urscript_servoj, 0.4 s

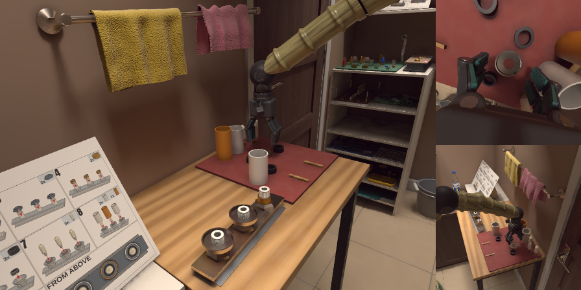R joints 138 18 9 88 -24 -55 100, 827 -320 907, -1 0 -100, 100 0 -1, 82. Torso joints 500. Camera 444 556 1315, 50 -76 -41, -85 -53 -6
servoj([2.4168, 0.3132, 0.1615, 1.5329, -0.4216, -0.9516, 1.7481])
rq_move(68)
set_torso([0.500])

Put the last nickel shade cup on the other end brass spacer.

servoj([2.3942, 0.3152, 0.1588, 1.5447, -0.4398, -0.9089, 1.7598])
rq_move(66)
set_torso([0.499])
